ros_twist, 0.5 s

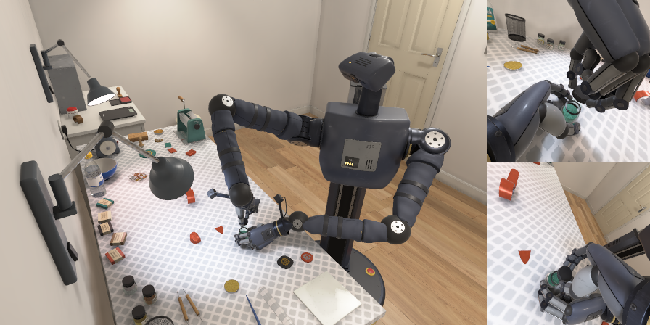R 337 -379 88, 0 0 -100, -100 -6 0, 29, tips 15 23 124, 24 68 125, 7 67 125, -10 42 56, -22 41 51. L 340 -376 21, -40 -70 -59, -87 50 0, 50, tips 15 -14 124, 24 -80 126, 7 -79 125, -10 -40 66, -21 -39 60. Camera 1207 -129 883, -82 -24 -52, -28 96 0

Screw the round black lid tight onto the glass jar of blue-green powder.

right_twist: {linear: {x: 0.000, y: 0.000, z: -0.025}, angular: {x: 0.00, y: -0.01, z: 0.58}}
right_gripper: {position: 0.014}
right_thumb: {thumb_x: 0.000, thumb_y: 0.000, thumb_z: 0.000}
right_index: {index_x: 0.000, index_y: 0.000, index_z: 0.000}
right_middle: {middle_x: 0.000, middle_y: 0.000, middle_z: 0.000}
right_ring: {ring_x: 0.000, ring_y: 0.000, ring_z: 0.000}
right_little: {little_x: 0.000, little_y: 0.000, little_z: 0.000}
left_twist: {linear: {x: 0.000, y: 0.000, z: 0.000}, angular: {x: 0.00, y: 0.00, z: 0.00}}
left_gripper: {position: 0.033}
left_thumb: {thumb_x: 0.000, thumb_y: -0.012, thumb_z: 0.000}
left_index: {index_x: 0.000, index_y: 0.016, index_z: 0.000}
left_middle: {middle_x: 0.000, middle_y: 0.015, middle_z: 0.000}
left_ring: {ring_x: 0.000, ring_y: 0.000, ring_z: 0.000}
left_little: {little_x: 0.000, little_y: 0.000, little_z: 0.000}
